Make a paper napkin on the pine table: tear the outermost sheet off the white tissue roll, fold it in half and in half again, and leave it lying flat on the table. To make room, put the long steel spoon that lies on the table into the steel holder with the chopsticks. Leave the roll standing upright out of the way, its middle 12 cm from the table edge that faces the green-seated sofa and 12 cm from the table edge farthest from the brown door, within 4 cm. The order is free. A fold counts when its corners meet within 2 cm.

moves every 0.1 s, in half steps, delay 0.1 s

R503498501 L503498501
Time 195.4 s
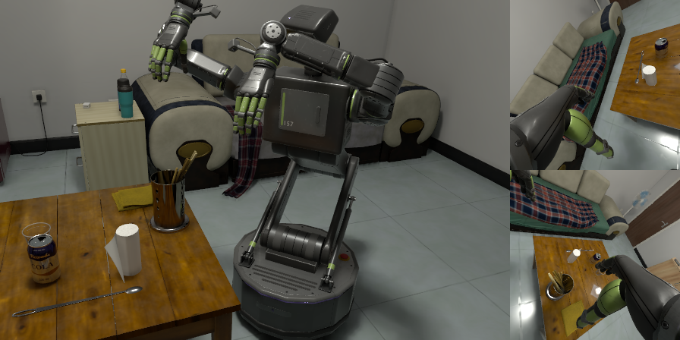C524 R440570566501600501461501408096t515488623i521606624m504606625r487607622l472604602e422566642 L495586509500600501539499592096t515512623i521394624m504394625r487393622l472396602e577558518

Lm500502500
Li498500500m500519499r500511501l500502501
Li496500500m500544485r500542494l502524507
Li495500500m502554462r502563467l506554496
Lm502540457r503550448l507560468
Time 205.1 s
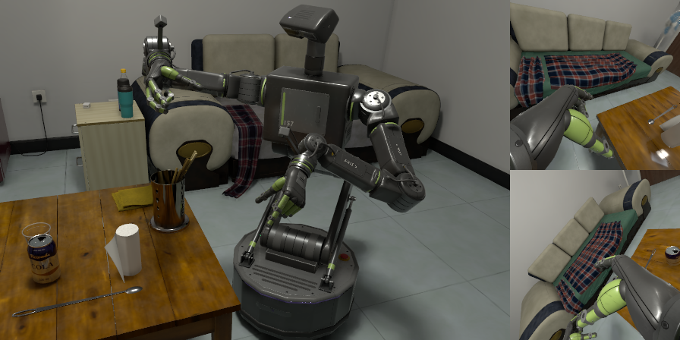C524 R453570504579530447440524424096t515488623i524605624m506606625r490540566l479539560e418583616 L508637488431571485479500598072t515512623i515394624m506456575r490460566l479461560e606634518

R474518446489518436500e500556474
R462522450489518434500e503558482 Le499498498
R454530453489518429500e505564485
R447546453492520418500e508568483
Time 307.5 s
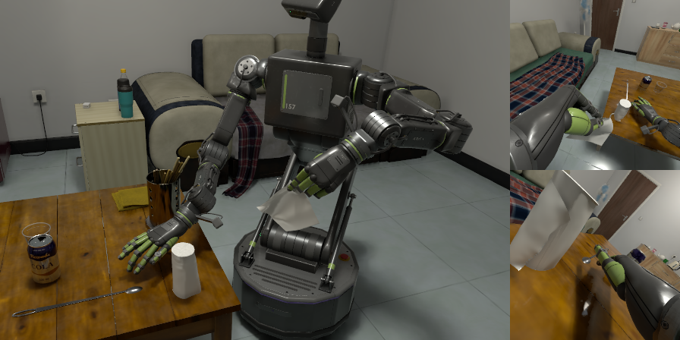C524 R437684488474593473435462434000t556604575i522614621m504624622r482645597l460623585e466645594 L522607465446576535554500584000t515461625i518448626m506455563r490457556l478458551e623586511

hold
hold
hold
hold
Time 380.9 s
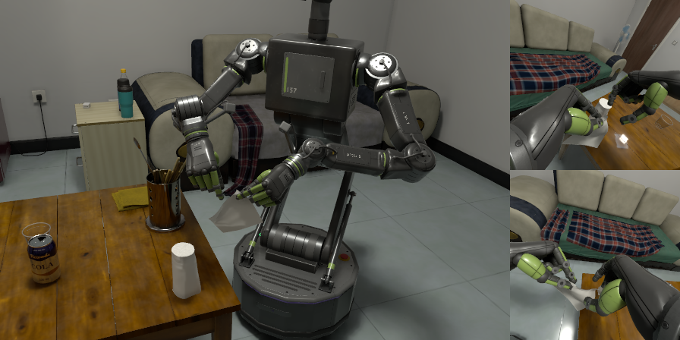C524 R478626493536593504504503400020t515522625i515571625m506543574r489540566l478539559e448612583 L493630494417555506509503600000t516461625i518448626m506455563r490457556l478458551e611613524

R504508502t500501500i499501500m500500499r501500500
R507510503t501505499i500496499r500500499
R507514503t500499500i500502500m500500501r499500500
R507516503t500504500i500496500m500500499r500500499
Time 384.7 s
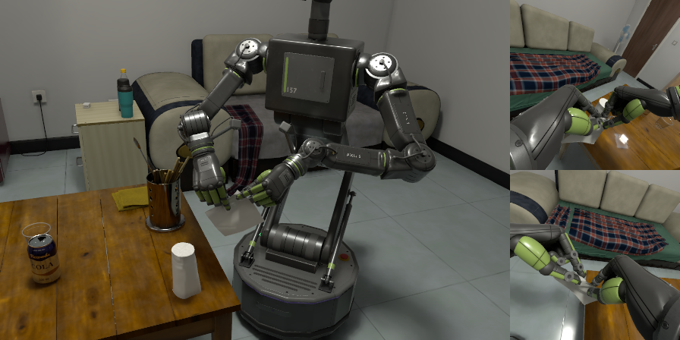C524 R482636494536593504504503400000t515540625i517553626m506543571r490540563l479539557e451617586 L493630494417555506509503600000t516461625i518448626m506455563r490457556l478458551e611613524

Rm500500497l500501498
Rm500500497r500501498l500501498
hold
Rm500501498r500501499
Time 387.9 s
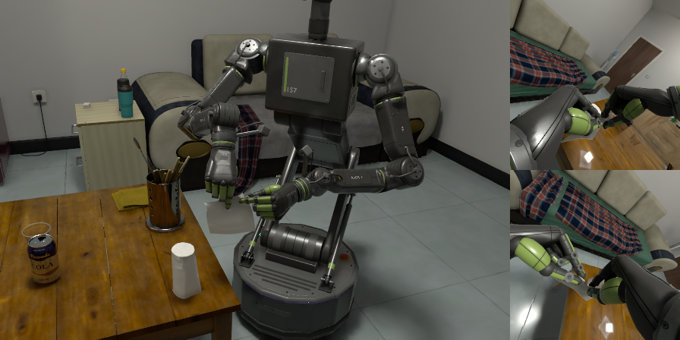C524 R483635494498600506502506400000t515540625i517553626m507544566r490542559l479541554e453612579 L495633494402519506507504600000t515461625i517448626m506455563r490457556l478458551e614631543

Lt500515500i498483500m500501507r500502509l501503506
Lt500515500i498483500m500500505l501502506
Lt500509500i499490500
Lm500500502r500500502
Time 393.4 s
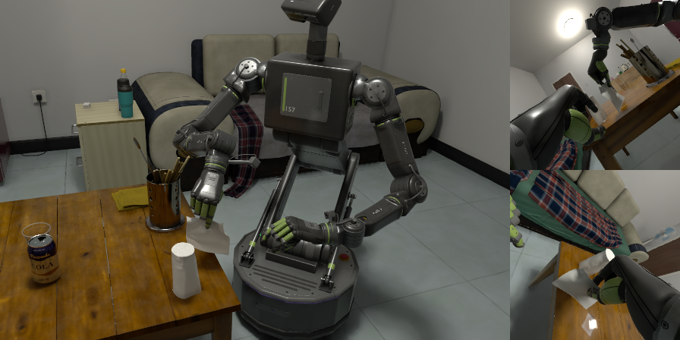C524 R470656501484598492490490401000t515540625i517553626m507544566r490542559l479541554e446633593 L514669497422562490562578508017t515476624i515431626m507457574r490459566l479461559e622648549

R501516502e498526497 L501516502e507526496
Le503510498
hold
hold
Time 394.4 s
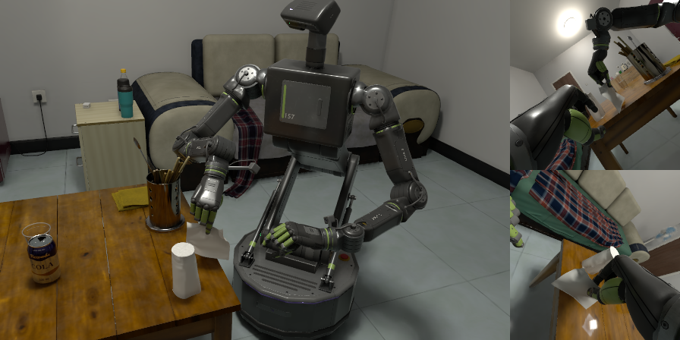C524 R470659501484598491490490401000t515540625i517553626m507544566r490542559l479541554e445638592 L514672497422562490561578508017t515476624i515431626m507457574r490459566l479461559e623653548

R500508496494496499500
R499512491493496497500
R499514487493496497500
R498514485494498499500
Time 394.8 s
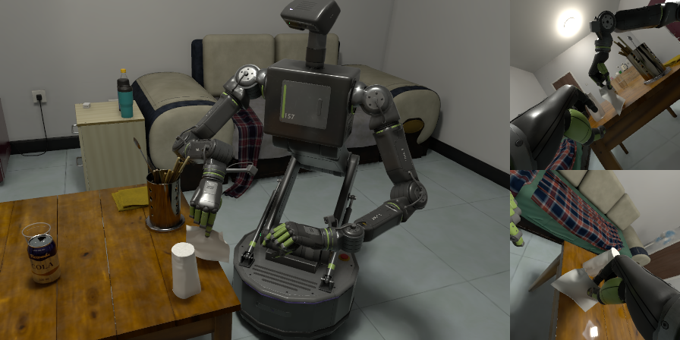C524 R470661499486598487493486401000t515540625i517553626m507544566r490542559l479541554e445640594 L514672497422562490562578508017t515476624i515431626m507457574r490459566l479461559e623653548

R499514484493500500500
R499514484491500501500
R499514484489500502500
R499516487487500501500
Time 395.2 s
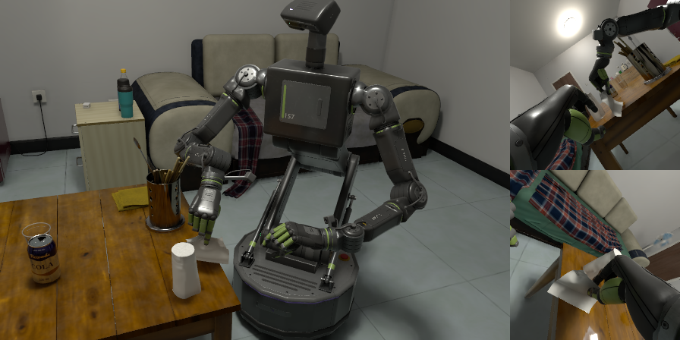C524 R469665495487597482494481402000t515541625i517553626m507544566r490542559l479541554e446641595 L514672497422562490562578508017t515476624i515431626m507457574r490459566l479461559e623653548

R500518488484500501500
R499518491481500500500
R500516496481500500500
R500514500479500501500
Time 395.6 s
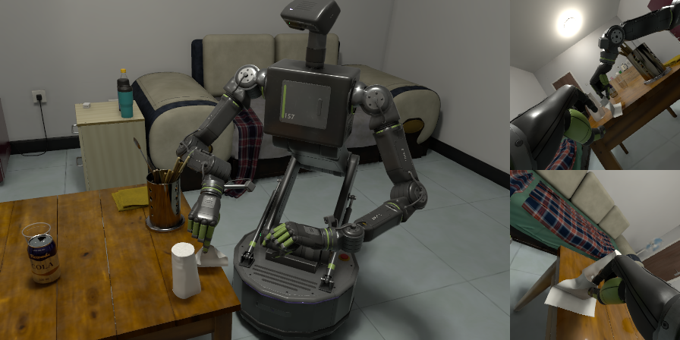C524 R469669492486595471494470405000t514541625i517553626m507544566r490542559l479541554e448645598 L514672497422562490562578508017t515476624i515431626m507457574r490459566l479461559e623653548

R499512503478502502500
R499510503479502501500
R501508502482500502500
R500506500487500501500
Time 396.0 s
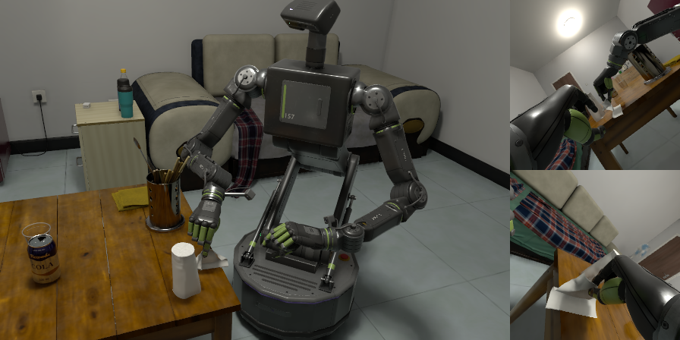C524 R469672491485589457494456411000t513541625i517553626m507544566r490542559l479541554e451650605 L514672497422562490562578508017t515476624i515431626m507457574r490459566l479461559e623653548

R499504503493500500500
hold
hold
hold
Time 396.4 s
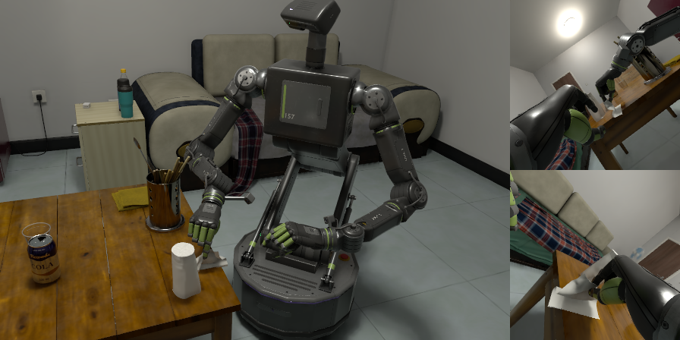C524 R469673491485586451494450414000t512542625i517552626m507544566r490542559l479541554e452652607 L514672497422562490562578508017t515476624i515431626m507457574r490459566l479461559e623653548

hold
hold
R499498498
hold
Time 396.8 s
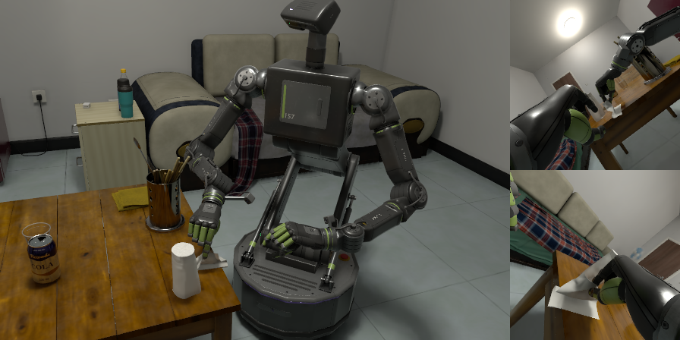C524 R469673491485586451494450414000t512542625i518552626m507544566r490542559l479541554e452652607 L514672497422562490562578508017t515476624i515431626m507457574r490459566l479461559e623653548

hold
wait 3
R501496502
R499492503
R499488506503500501500 L500498500
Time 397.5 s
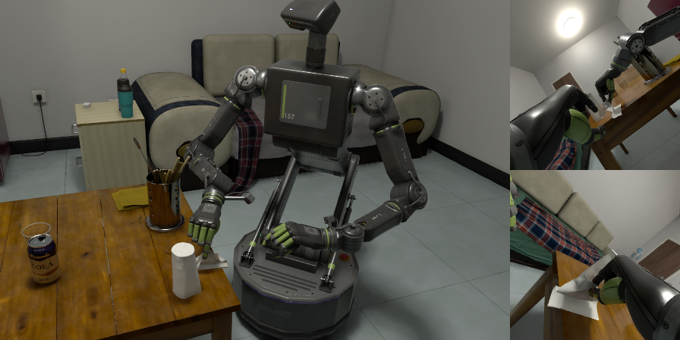C524 R469673491485586451494450414000t512542625i518552626m507544566r490542559l479541554e452652607 L514672497422562490562578508017t515476624i515431626m507457574r490459566l479461559e623653548

R498484508506500501500
R499484510
R499482510503500501500
R499486510500500500500
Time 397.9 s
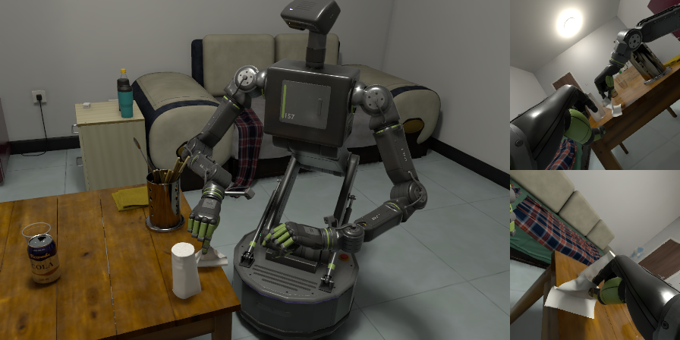C524 R469670493484587454495452412000t512542625i518552626m507544566r490542559l479541554e450650607 L514672497422562490562578508017t515476624i515431626m507457574r490459566l479461559e623653548

R497488511496498500500
R497496514490496499500
R498502515484496501500
R500504514481496500500
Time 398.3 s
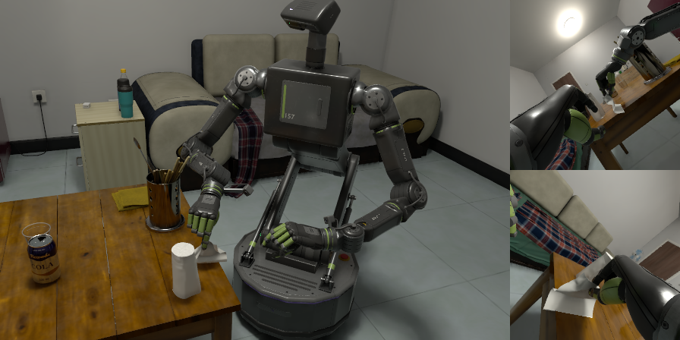C524 R468668495486585449496448415000t512542625i518552626m507544566r490542559l479541554e449650610 L514672497422562490561578508017t515476624i515431626m507457574r490459566l479461559e623653548

R498504513484496501500
R497502511488496500500
R500502507491498501500
hold
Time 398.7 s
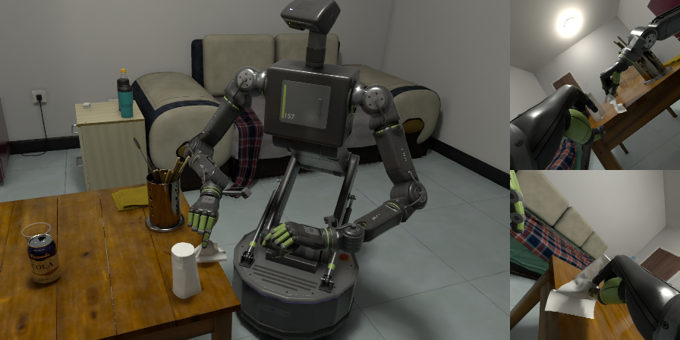C524 R468669497487579440499439421000t512542625i518552626m507544566r490542559l479541554e451653617 L514672497422562490561578508017t515476624i515431626m507457574r490459566l479461559e623653548

hold
R498498501
hold
hold
hold
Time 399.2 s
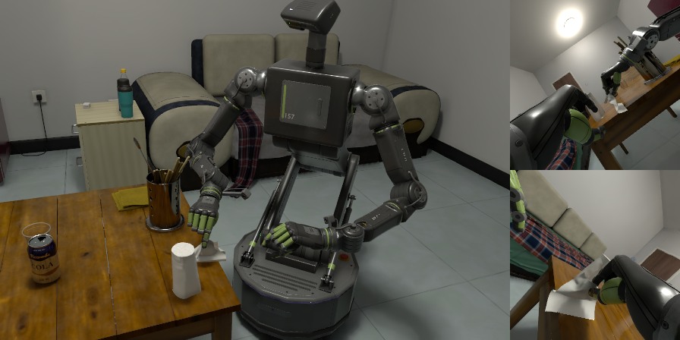C524 R468669497487578439499438421000t512542625i518552626m507544566r490542559l479541554e452654618 L514672497422562490562578508017t515476624i515431626m507457574r490459566l479461559e623653548

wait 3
L496498500504498500500t500498500i500504499
L493496500510494501500t501493499i501508498m500500499r500500499l500499499
L485492498521490503500t500499500i500502500m500499500r500501500l500499500
L479490497530486503500t500496499i500504499m500500499r500500499l500500499
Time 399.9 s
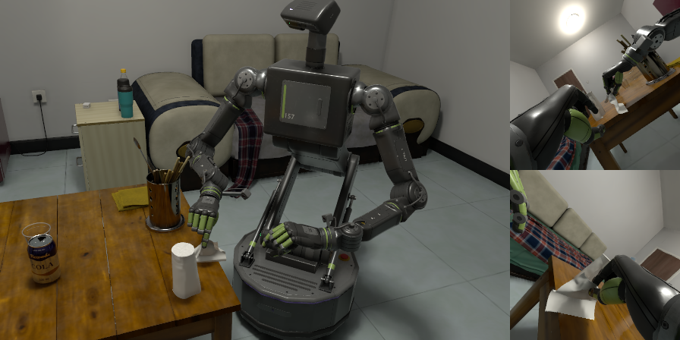C524 R468669497486578439499438421000t512542625i518552626m507544566r490542559l479541554e452654618 L513672497422562491561578514011t516472624i516436624m507457573r490459565l479461559e623653548

L474490495539484502500t499500500i500499500m500500501r500500501l500500501
L471490495544482503500t500495499i500504499m500500499r500500499l500500499
L467486497547480504500t500501501i500499501m500500501r500500501l501500501
L467486497546480502500t500497500i500503500m500500499r500500499l501500499
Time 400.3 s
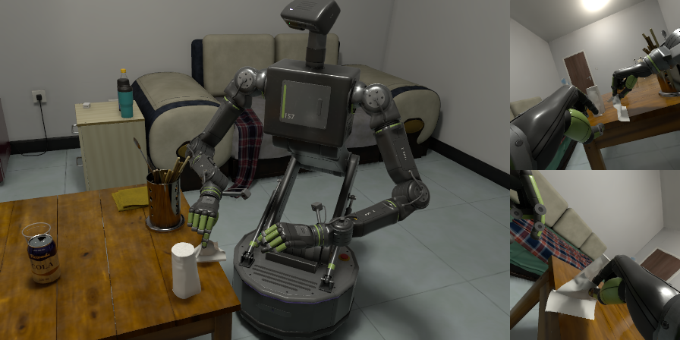C524 R468669497486578439499438421000t512542625i518552626m507544566r490542559l479541554e452654618 L507670496421562500555570545008t515470623i516437624m507457573r490460565l478461559e622650543

L471488495544480503500t500502501i500497501m500500501r500500501l500500501
L471490495544480503500
L469490496546480502500
L469488496546480502500i499499500
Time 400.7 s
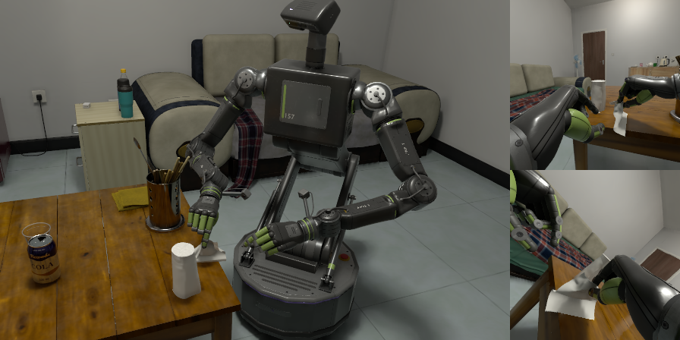C524 R468669497486578439499438421000t512542625i518552626m507544566r490542559l479541554e452654618 L500667495419559509545550574011t515471624i516435625m507457574r490460566l478461559e621641531

L469490496546482502500
L469490496546482502500
L470490497544482503500
L471492499539482502500
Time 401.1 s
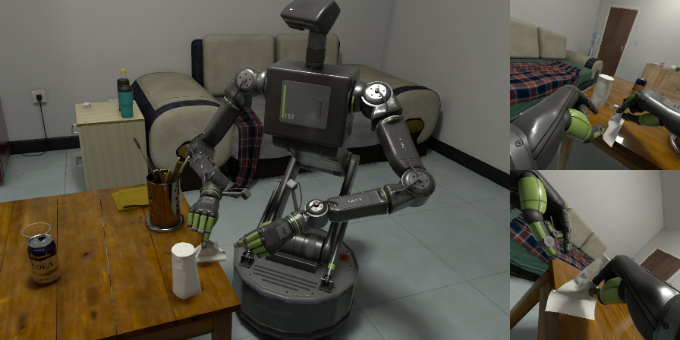C524 R468669497486578439499438421000t512542625i518552626m507544566r490542559l479541554e452654618 L493665494416552517532521592011t515472625i515434625m507457574r490460566l478461560e615632522

L473496498532486502500
L474500500522490501500
L477504505512494500500
L480508505504498500500e477502498
